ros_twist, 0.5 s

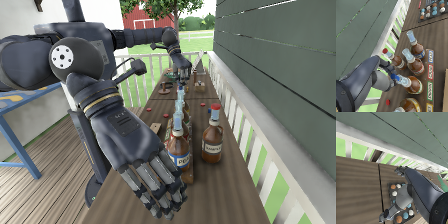R 631 -441 347, 0 0 -100, 95 -30 0, 96, tips 15 -26 115, 21 120 115, 4 120 116, -13 121 113, -28 116 93. L 508 97 338, -1 -2 -100, -83 55 -1, 13, tips 15 -33 124, 24 -60 126, 6 -62 125, -10 -41 61, -21 -40 55. Base. Camera 753 -597 583, -37 80 -48, 92 39 -6

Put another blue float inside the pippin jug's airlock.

right_twist: {linear: {x: 0.000, y: 0.000, z: 0.000}, angular: {x: 0.00, y: 0.00, z: 0.00}}
right_gripper: {position: 0.096}
right_thumb: {thumb_x: 0.000, thumb_y: 0.000, thumb_z: 0.000}
right_index: {index_x: 0.000, index_y: 0.000, index_z: 0.000}
right_middle: {middle_x: 0.000, middle_y: 0.000, middle_z: 0.000}
right_ring: {ring_x: 0.000, ring_y: 0.000, ring_z: 0.000}
right_little: {little_x: 0.000, little_y: 0.000, little_z: 0.000}
left_twist: {linear: {x: -0.001, y: 0.000, z: -0.025}, angular: {x: -0.11, y: 0.01, z: 0.00}}
left_gripper: {position: 0.000}
left_thumb: {thumb_x: 0.003, thumb_y: 0.001, thumb_z: 0.000}
left_index: {index_x: 0.000, index_y: 0.000, index_z: 0.000}
left_middle: {middle_x: 0.000, middle_y: 0.000, middle_z: 0.000}
left_ring: {ring_x: -0.002, ring_y: 0.000, ring_z: -0.002}
left_little: {little_x: 0.000, little_y: 0.000, little_z: 0.000}
cmd_vel: {linear: {x: 0.000, y: 0.000}, angular: {z: 0.000}}
